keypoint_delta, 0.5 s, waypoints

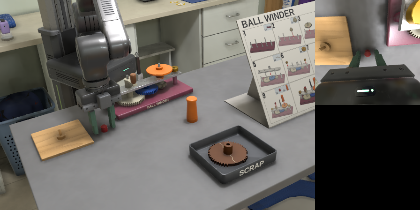R -188 526 848, 0 100 0, 85 0 53, 42. Camera 543, -3 48 87, 100 7 0

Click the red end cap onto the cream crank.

R500502500533500522466500479
